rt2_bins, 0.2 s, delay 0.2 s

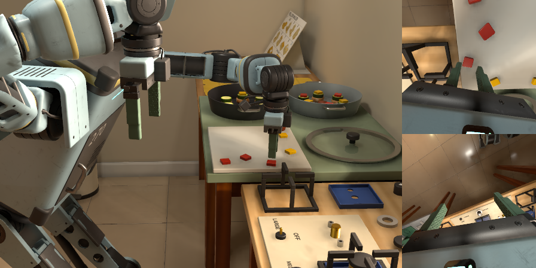R 339 -366 310, 0 0 -100, 0 100 0, 110. L 546 139 56, 0 1 -100, 4 100 1, 35. Base. Camera 606 -1213 629, -18 91 -36, 98 19 0

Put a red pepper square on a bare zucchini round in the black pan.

0 128 128 128 128 128 128 0 128 128 125 128 128 127 174 128 128 128
